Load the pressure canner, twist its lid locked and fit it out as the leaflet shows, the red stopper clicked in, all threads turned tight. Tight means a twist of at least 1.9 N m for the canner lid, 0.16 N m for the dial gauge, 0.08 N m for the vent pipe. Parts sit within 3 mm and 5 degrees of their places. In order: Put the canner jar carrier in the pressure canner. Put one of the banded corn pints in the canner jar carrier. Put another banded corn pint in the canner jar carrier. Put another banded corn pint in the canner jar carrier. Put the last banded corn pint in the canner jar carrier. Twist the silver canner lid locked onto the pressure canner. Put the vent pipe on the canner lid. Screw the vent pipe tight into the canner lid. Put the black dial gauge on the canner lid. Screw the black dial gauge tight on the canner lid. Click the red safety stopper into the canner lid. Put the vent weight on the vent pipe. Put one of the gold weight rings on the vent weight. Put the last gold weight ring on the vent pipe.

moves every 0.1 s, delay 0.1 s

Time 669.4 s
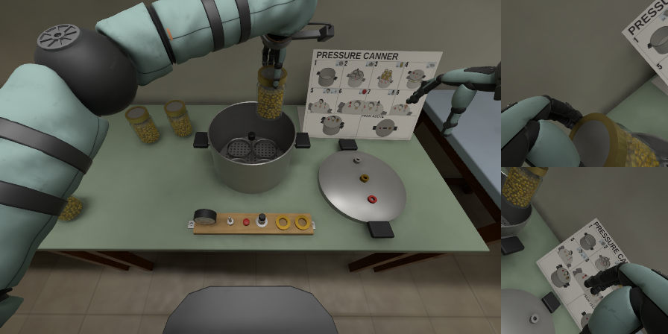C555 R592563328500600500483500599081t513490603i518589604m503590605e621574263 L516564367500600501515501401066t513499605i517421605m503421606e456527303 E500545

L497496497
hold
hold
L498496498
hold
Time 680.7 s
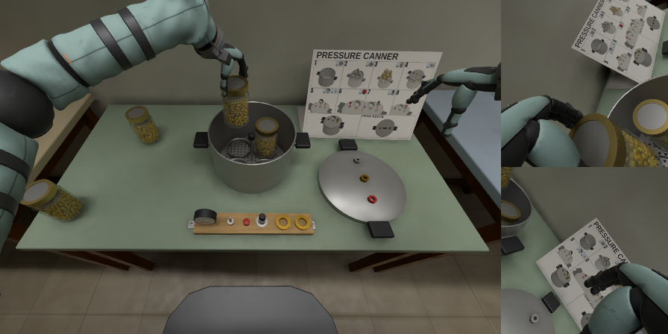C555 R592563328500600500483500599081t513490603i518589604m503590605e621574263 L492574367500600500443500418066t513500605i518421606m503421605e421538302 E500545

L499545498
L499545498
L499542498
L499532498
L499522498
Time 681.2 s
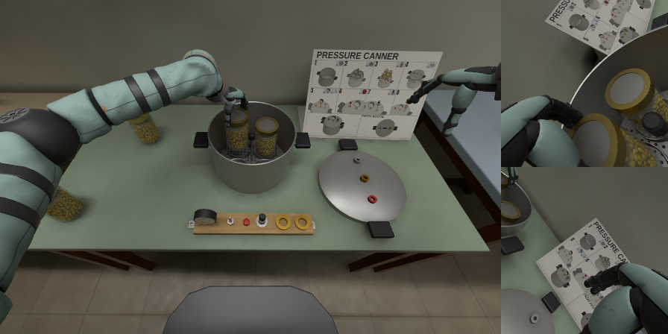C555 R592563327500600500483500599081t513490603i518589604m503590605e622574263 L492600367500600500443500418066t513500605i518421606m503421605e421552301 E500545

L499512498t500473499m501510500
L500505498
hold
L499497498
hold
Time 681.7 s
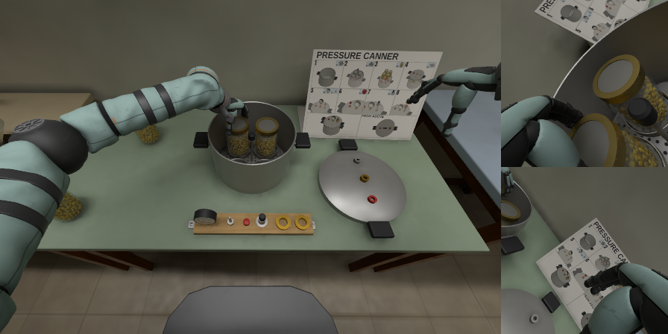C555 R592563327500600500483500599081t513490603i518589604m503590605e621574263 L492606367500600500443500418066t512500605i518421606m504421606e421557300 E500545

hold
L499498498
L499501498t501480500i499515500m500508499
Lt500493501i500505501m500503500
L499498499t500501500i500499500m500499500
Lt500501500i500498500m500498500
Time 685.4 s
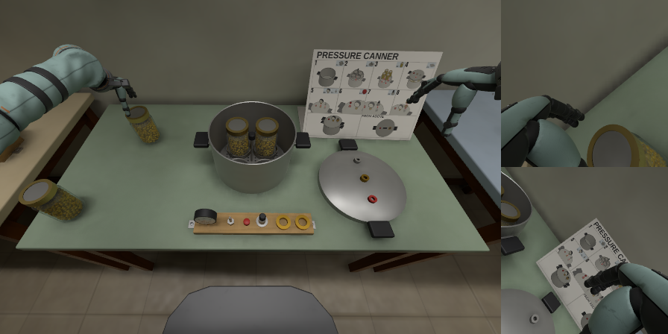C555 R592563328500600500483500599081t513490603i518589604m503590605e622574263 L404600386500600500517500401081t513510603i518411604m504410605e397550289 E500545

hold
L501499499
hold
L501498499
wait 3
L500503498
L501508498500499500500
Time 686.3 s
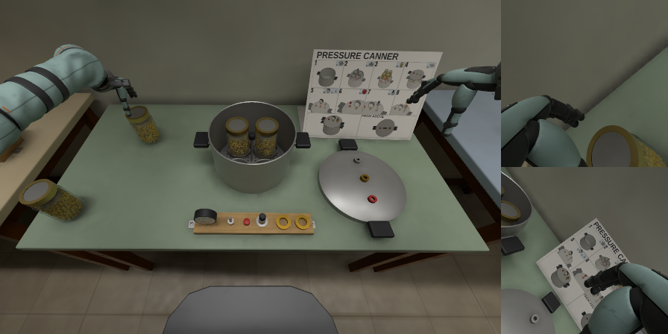C555 R592563328500600500483500599081t513490603i518589604m503590605e622574263 L404600386500600500517500401081t513510603i518411604m504410605e397550290 E500545

L501515498
L500519498
L500516499
L500510499t500493501i500503501m500503500
L500504498t500491501i500508501m500509500
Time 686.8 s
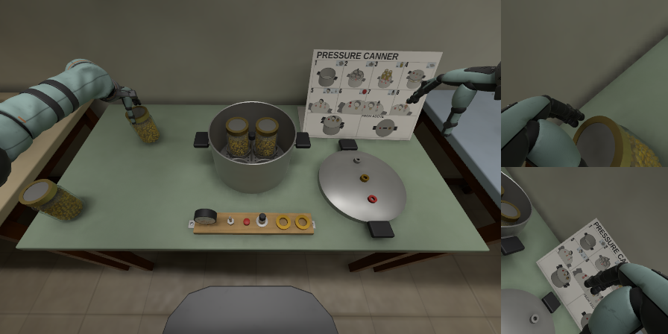C555 R592563328500600500483500599081t513490603i518589604m503590605e622574263 L404608386500600500518500402081t513510603i518411604m504410605e399554290 E500545

L500500498i500511501m500513500
Lt500494500i500510500m500511500
Lt500499500i500504499m500505500
Lt500493501i500502500m500501500
Lt500482501i500509501m500504500
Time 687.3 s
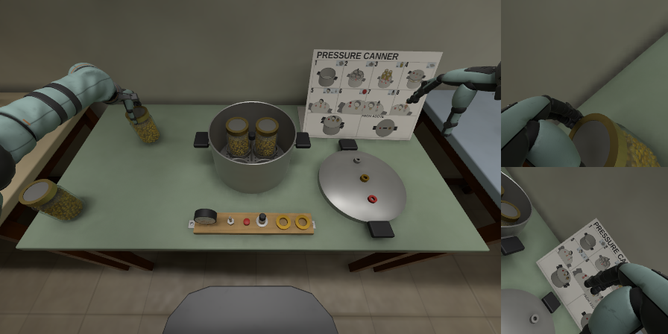C555 R592563328500600500483500599081t513490603i518589604m503590605e622574263 L404610386500600500518500402069t513502604i517421605m504421605e399555290 E500545

L500496498t501471499i500516501m500508500
L500488498t501470498i500519501m500510500
L501479498i499521500m500512499
L501473498501501500500
L500471498t502471497
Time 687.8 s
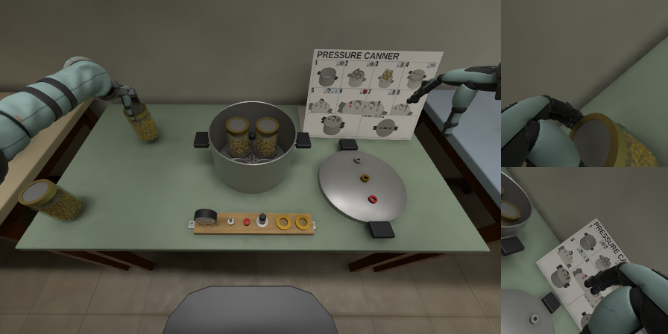C555 R592563327500600500483500599081t513490603i518589604m503590605e622573263 L404605386500600500517500401066t513499605i518421605m503421605e398553289 E500545

L501480498
hold
hold
hold
B500499500
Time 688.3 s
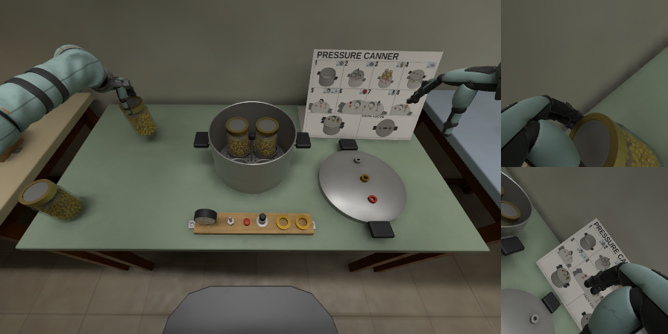C555 R592563327500600500483500599081t513490603i518589604m503590605e622574263 L404600386500600500517500401066t513499605i517421605m503421605e397550289 E500545

B499492503
B498480510
B497466516
B496455521
B496446525
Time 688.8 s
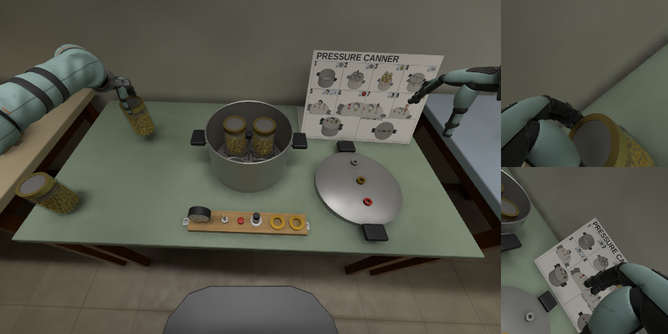C555 R594562327501600500483500599081t513490603i518589604m503590605e622574262 L406600386500600500517500401066t513499605i517421605m503421605e397550290 E500545

B496442527
B496442527
B496446525
B496453522
B497464517
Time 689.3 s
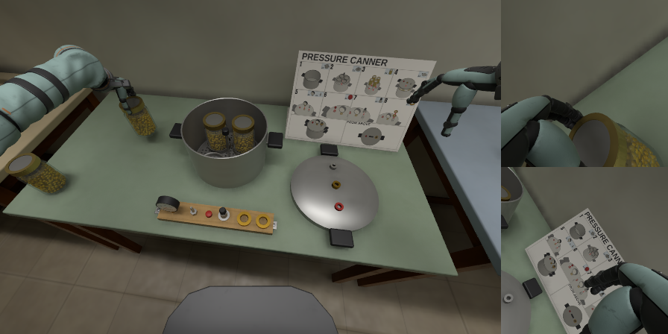C555 R592563328500600500483500599081t513490603i518589604m503590605e619574262 L404600386500600500517500401066t513499605i517421605m503421605e394550290 E500545

B498477510
Lt500471497 B499490504
hold
hold
hold
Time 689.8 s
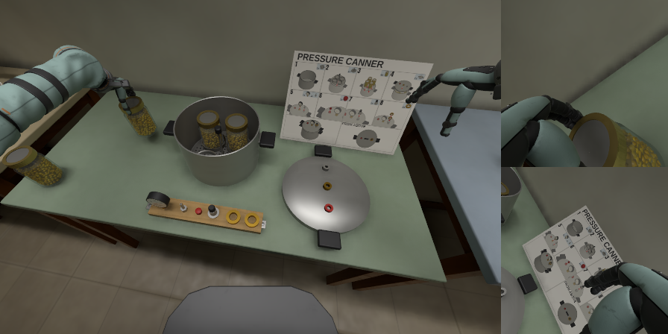C555 R592563328500600500483500599081t513490603i518589604m503590605e622573263 L404600386500600500517500401066t513499605i517421605m503421605e397550289 E500545

hold
hold
hold
hold
hold
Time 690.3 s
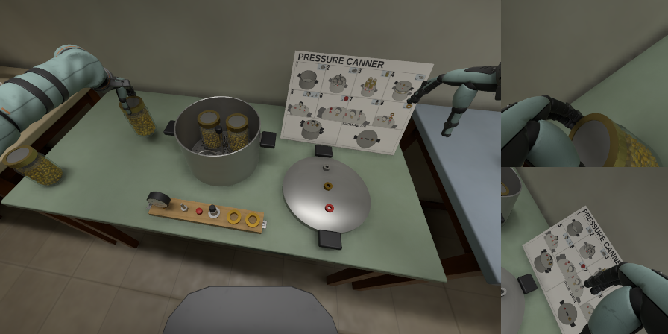C555 R592563327500600500483500599081t513490603i518589604m503590605e622574263 L404600386500600500517500401066t512499604i517421605m503421605e397550289 E500545

hold
L501488498
L502477497
L504463496
L507452495
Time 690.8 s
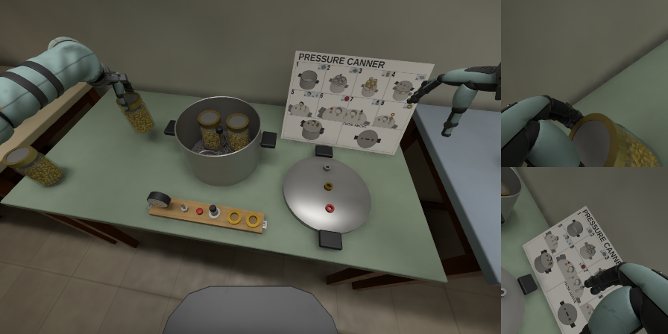C555 R592563327500600500483500599081t513490603i518589604m503590605e622573263 L405594385500600500517500401066t512499604i517421605m503421605e397548288 E500545

L513447491
L522449487500499500500
L530455482
L538463478
L544473475499499500500
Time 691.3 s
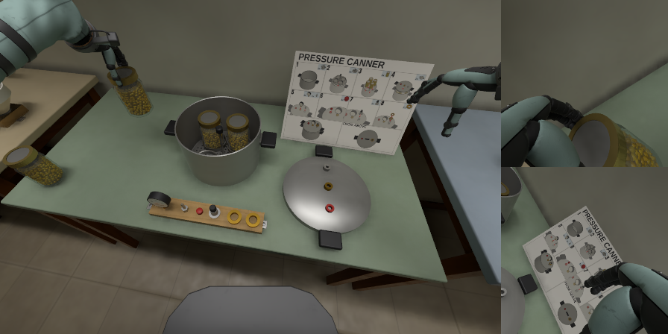C555 R592563327500600500483500599081t513490603i518589604m503590605e622574263 L416570379500600501518501402066t512499604i517421605m503421605e394537287 E500545

L547482473e503486500
L548489473500499500500e505488502
L548493473500498499500e509491506
L549495472
L550495472499499500500
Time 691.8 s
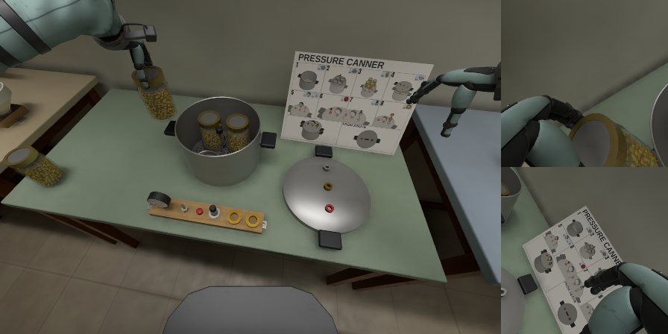C555 R592563328500600500483500599081t513490603i518589604m503590605e622574263 L441564366500600501521501402066t512499604i517421605m503421605e395530286 E500545

L547495473499499500500
L543495475
L532497482499499500500
L518498489
L507499494
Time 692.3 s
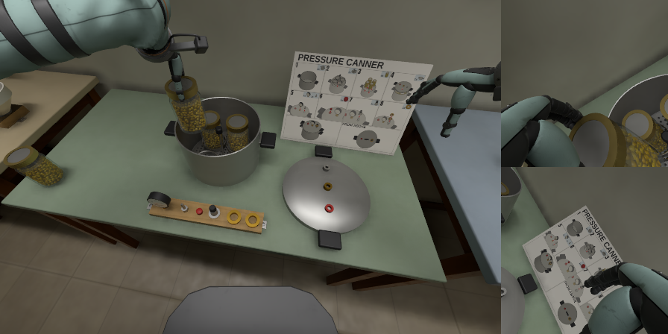C555 R592563328500600500483500599081t513490603i518589604m503590605e621574263 L463564354499600500523500403066t512499604i517421605m503421605e403526292 E500545

hold
hold
hold
L500502498501500499500
L501510497
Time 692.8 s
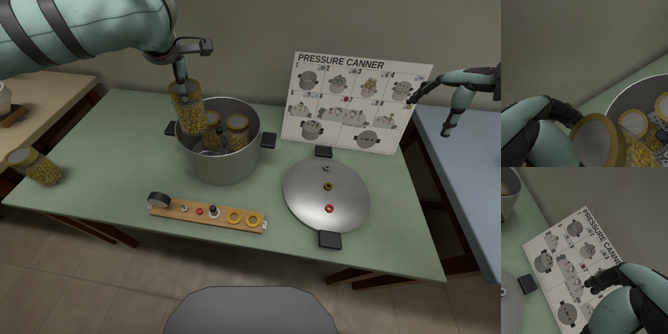C555 R592563328500600500483500599081t513490603i518589604m503590605e621574263 L464565353500600500523500403066t512499604i517421605m503421605e404526292 E500545

L500524497
L499537498
L499544499
L499546498
L500545498
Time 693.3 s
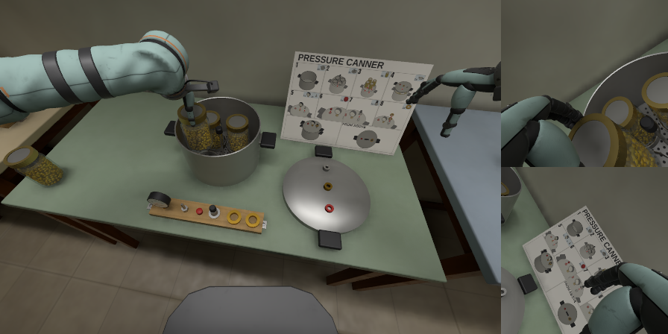C555 R592563328500600500483500599081t513490603i518589604m503590605e621574263 L464584353500600500523500403066t512499604i517421605m503421605e403535293 E500545

L500543498t502471498m501511499
L499533498
L499522498
L499512498
L500505498
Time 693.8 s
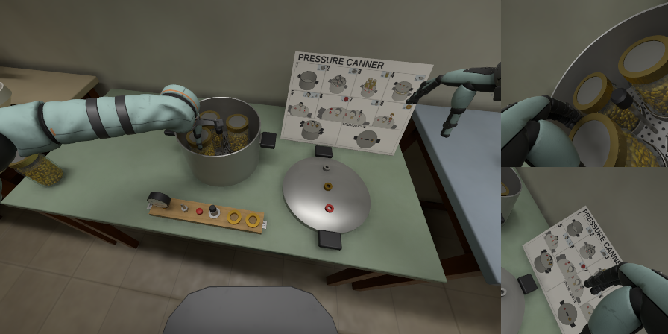C555 R592563328500600500483500599081t513490603i518589604m503590605e622574263 L464605353500600500522500403066t513499604i518421605m504421605e403548294 E500545

hold
hold
L499496499
L499496499
hold
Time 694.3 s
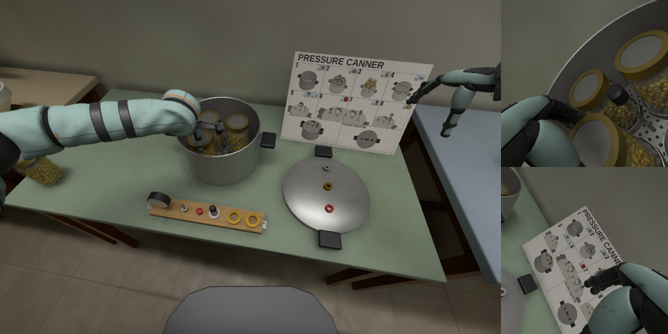C555 R592563328500600500483500599081t513490603i518589604m503590605e621574263 L464606353500600500523500403066t513499605i518421605m504421605e404549294 E500545

hold
hold
L499495499
hold
hold
hold
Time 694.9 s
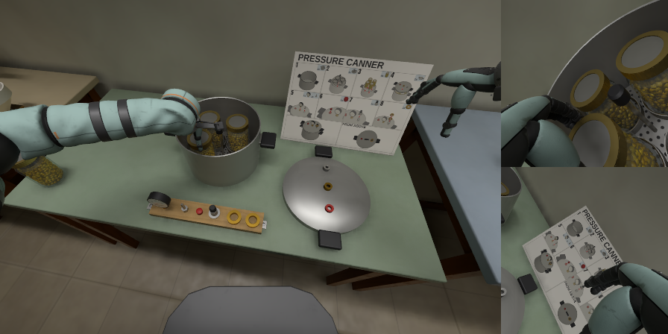C555 R592563328500600500483500599081t513490603i518589604m503590605e621574263 L464606353500600500523500403066t513499605i518421605m504421605e403549294 E500545

L500499498
L501503498t502478500i499516501m501508500
L501502498t500493501i500505501m500503500
L500499498500501500500t500501500i500499500m500499500
Lt500501500i500499500m500499500
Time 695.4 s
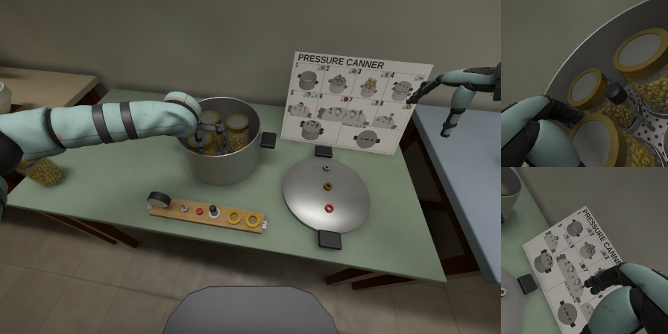C555 R592563328500600500483500599081t513490603i518589604m503590605e621574263 L464607353500600500523500403067t513500605i517421606m504421605e404550294 E500545

L499499499500500500500t500501500i500498500m500498500
Lt500502500i500498500m500498500
Lt500505500i500495500m500494500
Lt500508499i500493499m500491500
Lm500493500
hold
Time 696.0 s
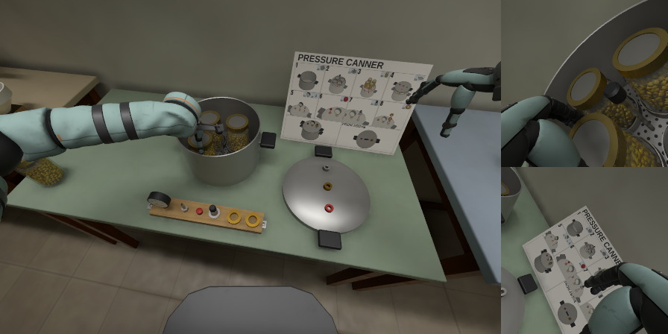C555 R592563328500600500483500599081t513490603i518589604m503590605e621574264 L464608353500600500522500402081t513507604i518413605m503414605e404550294 E500545

L500497499
L499491499
L498483498
L492471498
L484462497500499500500
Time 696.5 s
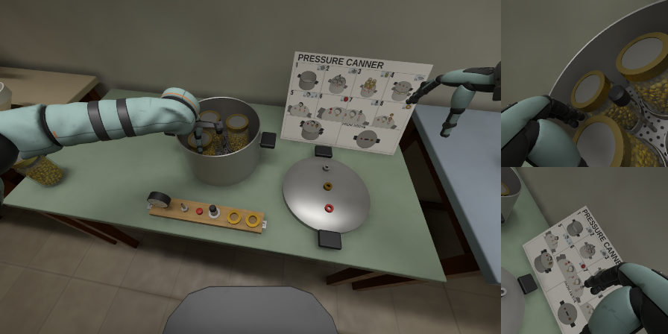C555 R592563328500600500483500599081t513490603i518589604m503590605e621574263 L464604353500600500522500402081t513510603i518411604m503411605e403548294 E500545

L470466496
L457476495500499500500
L450488494
L448498493500498500500e471493471
L448501494e475492471
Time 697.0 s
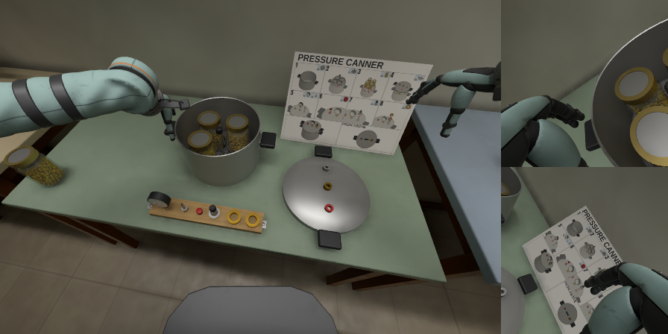C555 R592563328500600500483500599081t513490603i518589604m503590605e621574264 L446590351500600500523500403081t513510603i518411604m503411605e390539284 E500545

L448502494
L448501494500498500500
L448502494
L448502494500498500500
L448502494
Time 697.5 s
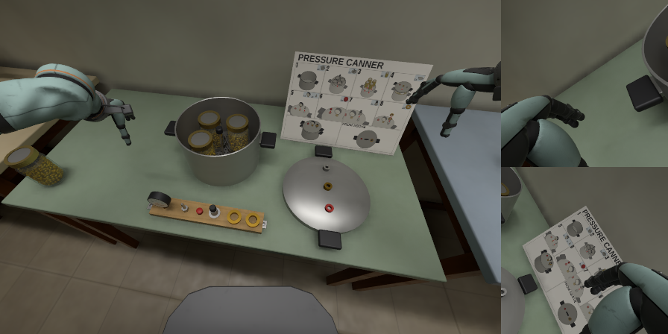C555 R592563328500600500483500599081t513490603i518589604m503590605e621574264 L417592348501600501526500404081t513510603i518411604m503411605e377535266 E500545

L449501494500499501500
L449501493500498501500
L449502493
L448502494500499500500
L448502494500498500500
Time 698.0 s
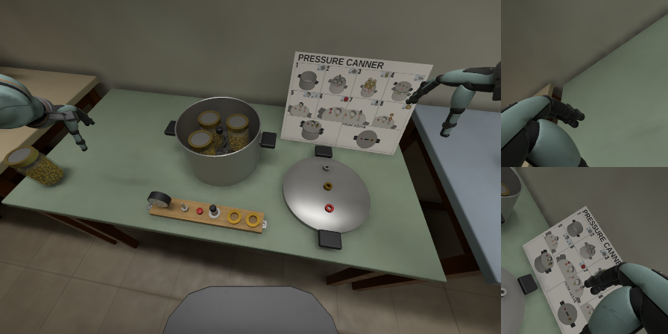C555 R592563328500600500483500599081t513490603i518589604m503590605e622574264 L388594345500600500529500404081t513510603i518411604m503411605e372532253 E500545

L449502494
L449502494500499500500
L449501493500498501500
L449501493
L449501494500499501500
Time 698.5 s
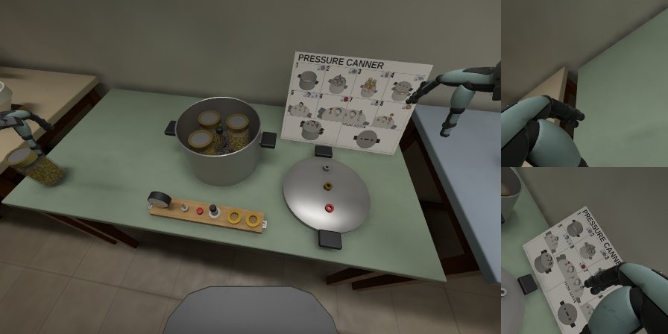C555 R592563328500600500483500599081t513490603i518589604m503590605e622574264 L359596343501600500532500405081t513510603i518411604m503411605e371532249 E500545

L451502494500499500500
L456503494500499500500
L471505496500499501500
L486507498
L495505498e502502505
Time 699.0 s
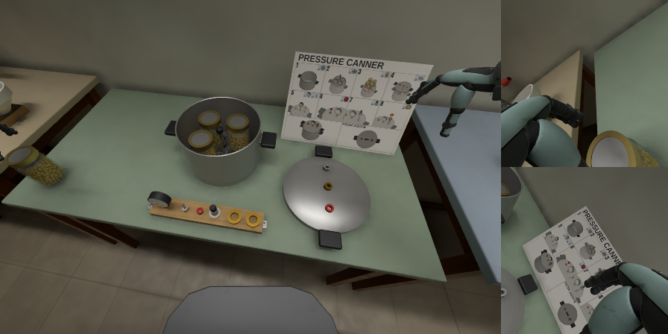C555 R592563328500600500483500599081t513490603i518589604m503590605e622574264 L335598340501600500534500406081t513510603i518411604m503411605e371539253 E500545

hold
hold
hold
hold
hold
hold
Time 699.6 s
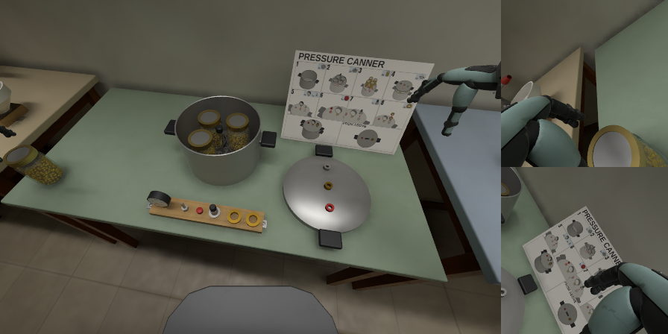C555 R592562328500600500483500599081t513490603i518589604m503590605e622573264 L333599340500600500534500406081t513510603i518411604m503411605e371538254 E500545

L502499500
hold
hold
hold
L501502498
L502508498501499501500
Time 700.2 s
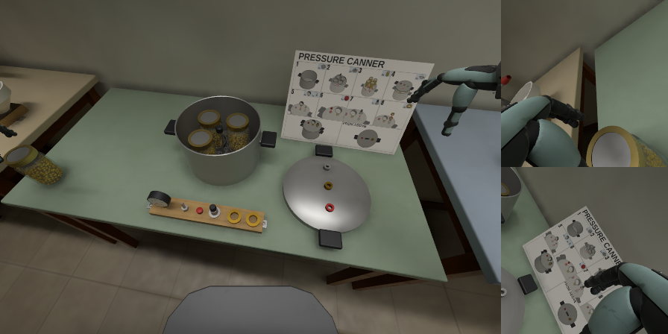C555 R592562328500600500483500599081t513490603i518589604m503590605e622573264 L334600340500600500534500406081t513510603i518411604m503411605e371538254 E500545

L502515498
L501519498500500500500
L501516499
L501510499t500498501i500503501m500503500
L501504499t500492501i500508501m500508500
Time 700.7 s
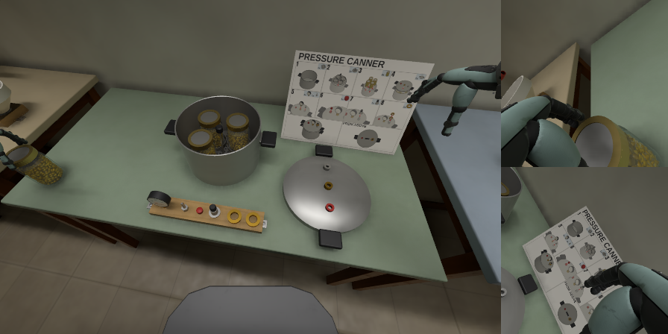C555 R592562328500600500483500599081t513490603i518589604m503590605e622573264 L334608340500600500534500406081t513510603i518411604m503411605e372542254 E500545

L501500499t500489501i500511501m500512500
Lt500492501i500506501m500500501
Lt500492502m500500501
Lt500483503i500511502m500503500
Lt501475501i499519502m500509499
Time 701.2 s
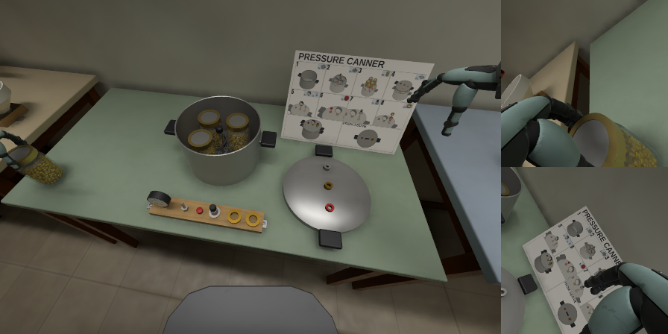C555 R592562328500600500483500599081t513490603i518589604m503590605e622573264 L334610340500600500534500406071t513501606i518418606m503417606e372543255 E500545

L501497499
L501491499t501475499i499520500m500508499
L501482500500501500500t501475499m500507500
L504466500
L510451499500501500500
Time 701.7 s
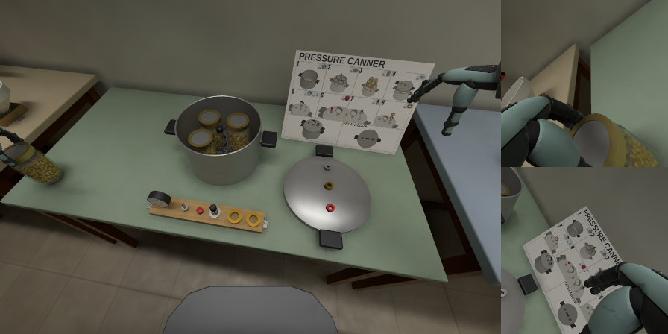C555 R593562328500600500483500599081t513490603i518589604m503590605e623573263 L335605340500600500533500406067t512500606i518420606m503420605e372541254 E500545

L520447499501503500500
L529451499501505500500
L538461501500507500500
L545470502500508500500
L549478502500508500500
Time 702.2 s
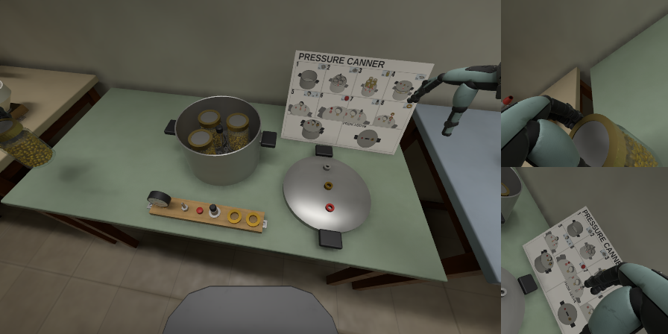C555 R593562328500600500483500599081t513490603i518589604m503590605e622573263 L349583341499600501525501403067t512500605i518421606m503421606e371529247 E500545

L552483502500509499500
L554485502500509499500
L554486502500509499500
L554486502500509499500
L554486502500509500500
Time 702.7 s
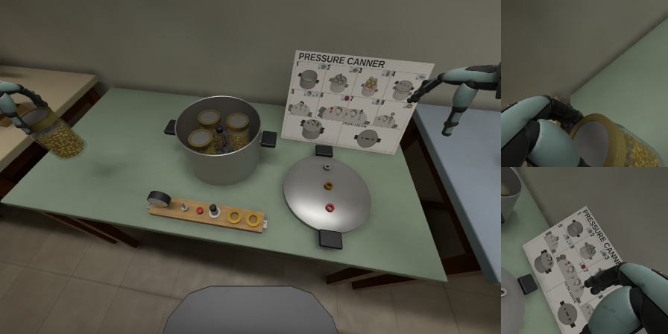C555 R592562328500600500483500599081t513490603i518589604m503590605e622573263 L377576342500600501509501400067t512500605i518421606m503421606e371526244 E500545

L554486502500509500500e503500514
L553486502500509499500e504501517
L552485502500509499500e505501519
L552486502500510500500
L553486502500510500500
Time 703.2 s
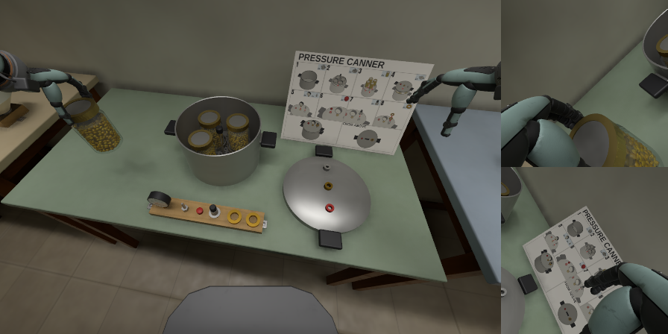C555 R592563328500600500483500599081t513490603i518589604m503590605e622574263 L405570344500600501492501400067t512500605i518421606m503421606e373526251 E500545

L553487502500509499500
L552486502500508499500
L551486501500509499500
L551486501500509500500
L551486502500509500500
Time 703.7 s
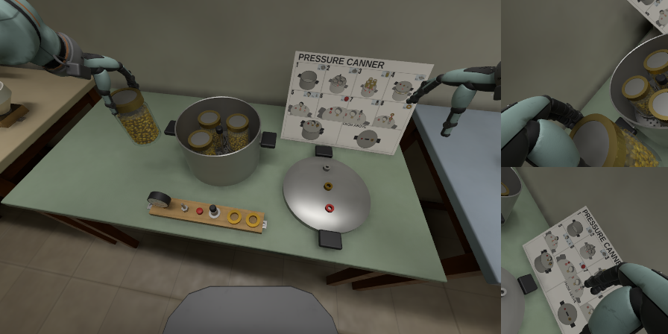C555 R592563328500600500483500599081t513490603i518589604m503590605e622574263 L437564345500600500473500404067t512500605i518421606m503421606e380528269 E500545

L552486502501509499500
L552486502501509499500
L551486501500509500500
L551486501500509500500
L551486501501509499500
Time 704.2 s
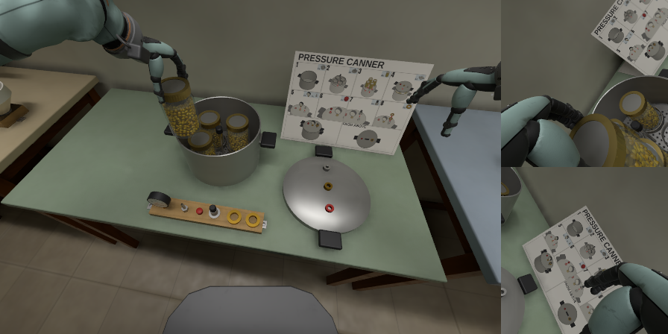C555 R592563328500600500483500599081t513490603i518589604m503590605e622574263 L463559347500600500459500409067t512500605i518421606m503421606e391528282 E500545

L550488501501508499500
L545499501500508500500
L537510500500507500500
L521515500
L506513499501501499500
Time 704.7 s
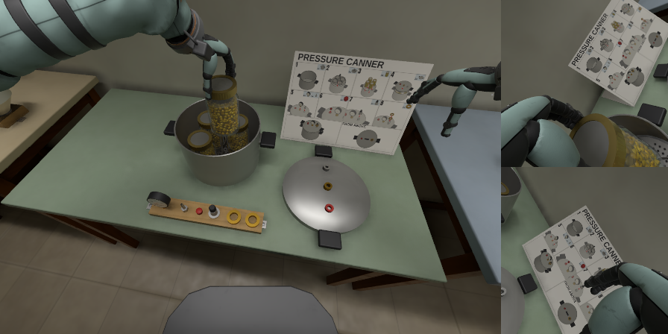C555 R592563328500600500483500599081t513490603i518589604m503590605e621574263 L487560348500600500446500416067t512500605i518420606m503421606e407528295 E500545

L499506498
L497500498
hold
hold
hold
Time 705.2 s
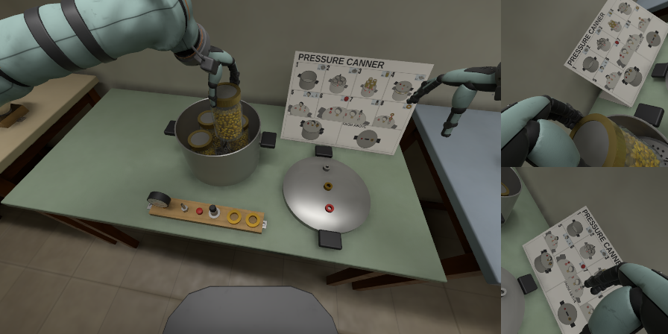C555 R592563328500600500483500599081t513490603i518589604m503590605e622574263 L488564348500600501446501416067t512500605i518420606m503421606e408531296 E500545

hold
L498496498t501477500
hold
hold
hold
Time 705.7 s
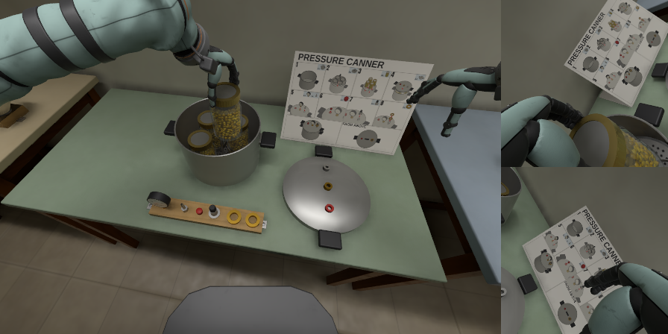C555 R592563328500600500483500599081t513490603i518589604m503590605e622574263 L487564348500600501446501416067t512500605i518421606m503421606e408531296 E500545

L499502499
L499511499499501500500
L499525498
L499537499500500500500e498519501
L499544499
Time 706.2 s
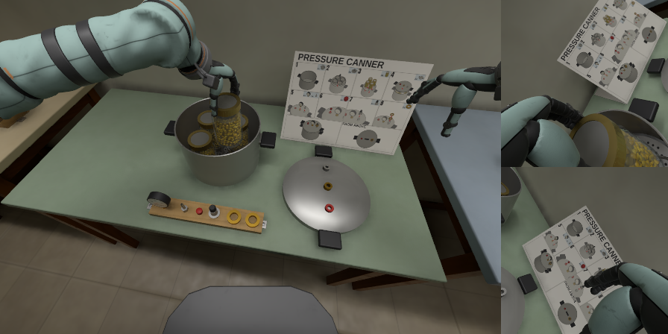C555 R592563328500600500483500599081t513490603i518589604m503590605e621574263 L487573348500600500445500416067t512500605i518421606m503421606e408535296 E500545

L499545498
L499545498
L499543498
L499533498
L500522498m501507501
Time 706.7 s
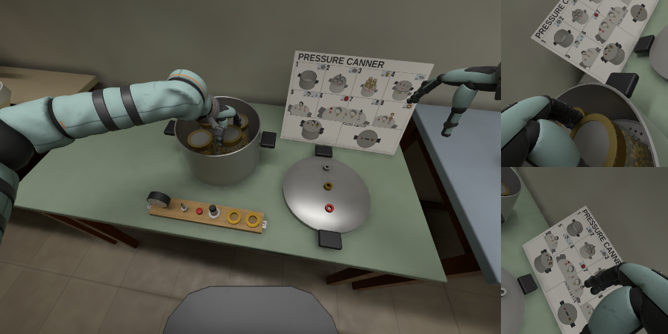C555 R592563328500600500483500599081t513490603i518589604m503590605e622574263 L487600348500600499445500416067t512500605i518421606m503421606e407549296 E500545

L499512498
L499505498
hold
hold
hold
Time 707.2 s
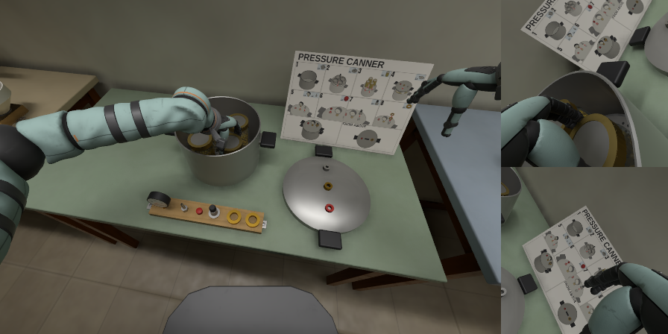C555 R592563328500600500483500599081t513490603i518589604m503590605e622574263 L487606348500600500445500416067t512500605i518421606m504421607e408555295 E500545

hold
L500498499
L501502500t501483501i499515501m500505500
Lt500494501i500505501m500502500
L499499499t500501500i500499500m500499500
L499499499i500499500m500498500
Lt500501500i500498500m500498500
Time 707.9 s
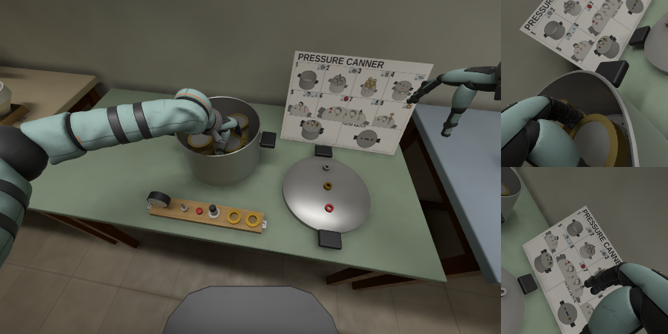C555 R592563328500600500483500599081t513490603i518589604m503590605e621574263 L488607349500600500445500416069t512502605i518420606m503420606e408555296 E500545

Lt500501500i500498500m500497500
Lt500504499i500494499m500494500
Lt500506499i500494499m500493500
Lt500507498i500495499m500494499
Lt500504499
